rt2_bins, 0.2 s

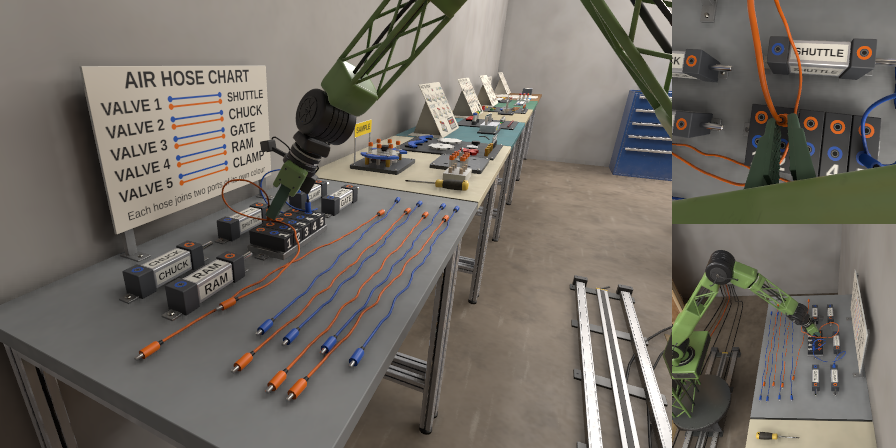R 950 42 62, 47 16 -87, 32 -95 0, 11. Base. Camera 472 704 371, 41 -83 -37, -90 -44 1

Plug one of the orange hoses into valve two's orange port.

0 128 128 122 128 128 128 254 128 128 128
